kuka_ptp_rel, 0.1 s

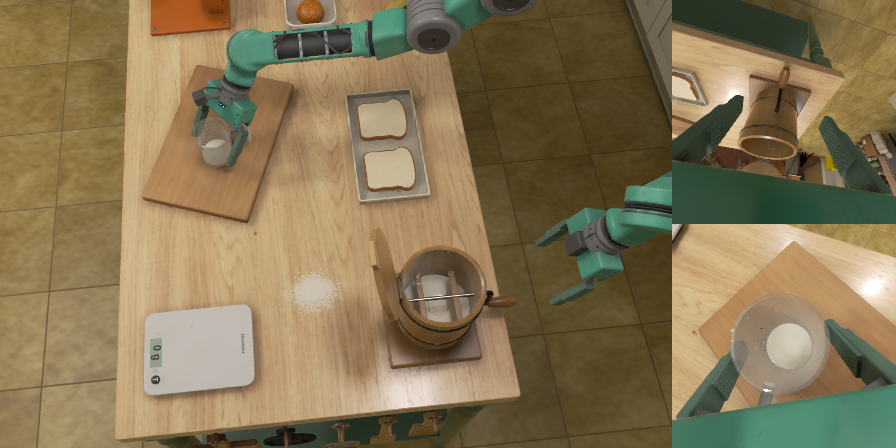R joints 52 11 22 47 50 -69 -41, 456 -649 69, 58 -3 -81, -6 -100 -1, 104. L joints -18 -53 41 116 41 -100 5, 308 90 217, 29 -28 -91, 70 72 0, 104. Torso joints 561. Base. Camera 905 112 1402, -32 -29 -90, -64 76 -2

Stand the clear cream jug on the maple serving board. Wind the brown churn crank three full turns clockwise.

R: PTP_REL {A1 0.77, A2 -2.98, A3 2.26, A4 2.97, A5 0.62, A6 -2.88, A7 1.55}
L: PTP_REL {A1 -0.17, A2 0.03, A3 -0.27, A4 -0.13, A5 -0.29, A6 0.51, A7 -0.13}
L: GRIP(64.0)
